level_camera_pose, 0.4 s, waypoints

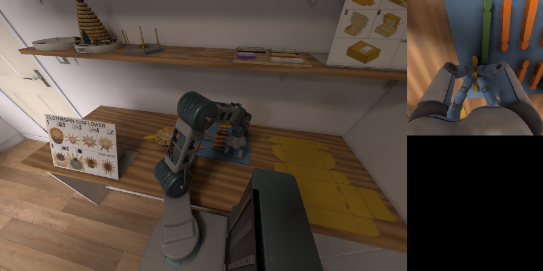R 173 637 506, 0 100 -1, 89 0 45, 17, tips 0 -17 158, 19 0 157, 0 19 157, -19 0 158. Base. Head -78 44. Camera 675, 0 69 72, 100 0 0
R543659377500600499589500545017t500500500i500500500m500500500r500500500 B500500500 E500500

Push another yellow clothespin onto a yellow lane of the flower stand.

R543659376500600499589500545000t500510500i492500500m500492500r508500500
